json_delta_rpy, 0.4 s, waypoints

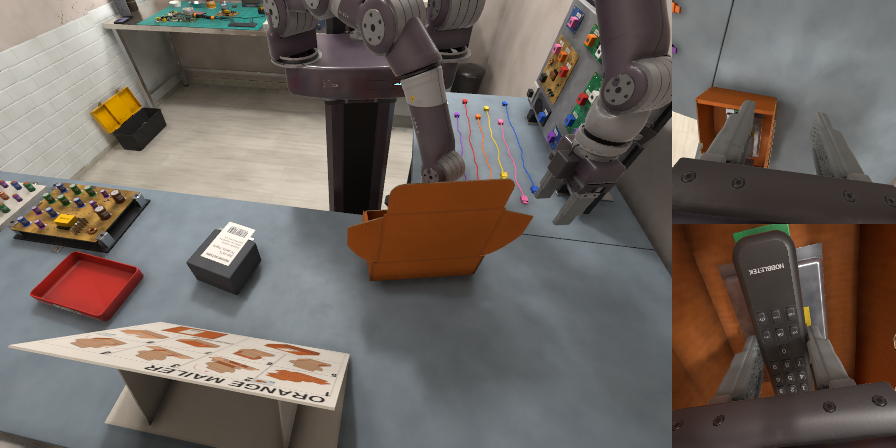R 443 101 48, 0 0 -100, -100 -2 0, 45. L 519 296 239, -1 0 -100, 100 2 -1, 58. Base. Camera 913 -120 659, -66 2 -75, 4 100 -2

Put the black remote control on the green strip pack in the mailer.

{"right": {"position": {"x": 0.0, "y": -0.4, "z": 0.2}, "grip": 0.66}, "left": {"position": {"x": 0.1, "y": -0.4, "z": 0.0}, "rotation": {"roll": 0.1, "pitch": 0.0, "yaw": 0.0}}, "base": {"forward": 0.1, "left": 0.0, "turn_left": 0.0}}
